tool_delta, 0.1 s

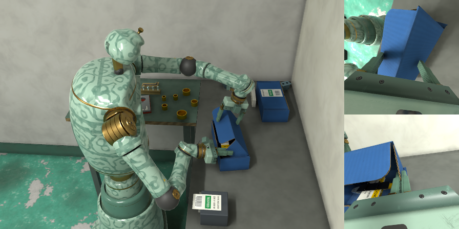R 203 1106 1129, 98 17 9, 10 -2 -99, 2. L 214 1056 1294, -30 95 -3, 95 30 11, 93. Base. Camera 1222, -3 61 79, 100 5 0

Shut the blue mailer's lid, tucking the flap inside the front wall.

R493499498503510501501 L501505515501501499502 B500500500
